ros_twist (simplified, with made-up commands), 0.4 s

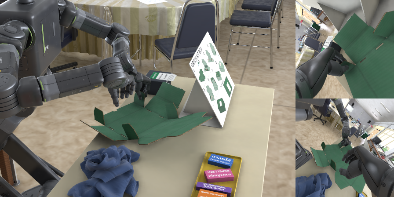R 382 -246 239, 0 25 -97, 1 97 25, 25, tips 15 27 124, 21 67 125, 4 67 125, -12 67 122, -28 69 109. L 407 151 47, -9 10 -99, -71 -70 0, 0, tips 16 -42 123, 20 -54 125, 4 -54 125, -13 -53 120, -28 -51 110. Base. Camera 625 -1453 869, -10 88 -46, 99 12 0

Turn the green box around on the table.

right_twist: {linear: {x: 0.001, y: -0.001, z: 0.000}, angular: {x: 0.00, y: 0.00, z: 0.00}}
right_gripper: {position: 0.025}
right_thumb: {thumb_x: 0.000, thumb_y: 0.000, thumb_z: 0.000}
right_index: {index_x: 0.000, index_y: 0.000, index_z: 0.000}
right_middle: {middle_x: 0.000, middle_y: 0.000, middle_z: 0.000}
right_ring: {ring_x: 0.000, ring_y: 0.000, ring_z: 0.000}
right_little: {little_x: 0.000, little_y: 0.000, little_z: 0.000}
left_twist: {linear: {x: -0.036, y: -0.047, z: 0.000}, angular: {x: -0.01, y: 0.01, z: 0.45}}
left_gripper: {position: 0.000}
left_thumb: {thumb_x: 0.000, thumb_y: 0.000, thumb_z: 0.000}
left_index: {index_x: 0.000, index_y: 0.000, index_z: 0.000}
left_middle: {middle_x: 0.000, middle_y: 0.000, middle_z: 0.000}
left_ring: {ring_x: 0.000, ring_y: 0.000, ring_z: 0.000}
left_little: {little_x: 0.000, little_y: 0.000, little_z: 0.000}
cmd_vel: {linear: {x: 0.000, y: 0.000}, angular: {z: 0.000}}
